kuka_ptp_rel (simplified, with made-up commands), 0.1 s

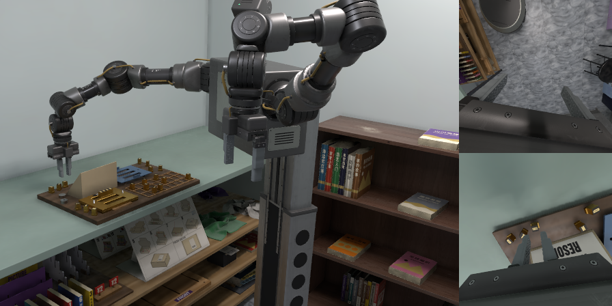R joints 89 44 -125 52 -60 21 -6, 576 -550 81, 0 0 -100, -94 -34 0, 22. L joints -9 130 13 113 -74 36 126, 382 503 421, 0 0 -100, 0 100 0, 110. Torso joints 839. Base. Camera 888 1362 762, -46 -84 -30, -88 47 4

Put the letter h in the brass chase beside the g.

R: PTP_REL {A1 -0.14, A2 -0.02, A3 -0.03, A4 -0.17, A5 0.15, A6 0.09, A7 -0.06}
L: PTP_REL {A1 0.11, A2 0.03, A3 0.05, A4 0.14, A5 -0.04, A6 0.03, A7 0.12}
